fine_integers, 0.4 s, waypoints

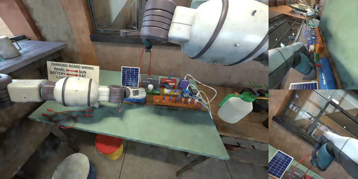R 763 14 417, 53 0 -85, 85 0 53, 0, tips 24 48 134, 28 64 136, 9 56 79. L 752 40 81, 73 -4 -68, -14 97 -21, 0, tips 19 -51 152, 24 -71 155, 9 -55 79. Base. Camera 229 11 584, 75 10 -66, 14 -99 0
76339,1386,41707,19032,19090,5365,0,2355,4835,13434,2776,6446,13590,894,5568,7933,75198,3960,8119,-2701,23109,-1692,0,1897,-5051,15227,2415,-7109,15521,875,-5548,7883,0,0,0

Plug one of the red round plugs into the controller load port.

76407,1403,41681,19037,19094,5360,0,2455,5445,13082,2870,5954,13316,895,5491,8000,75219,3935,8154,-2688,23124,-1663,91,2236,-5978,14946,2644,-5722,15067,871,-5550,7916,10,16,5
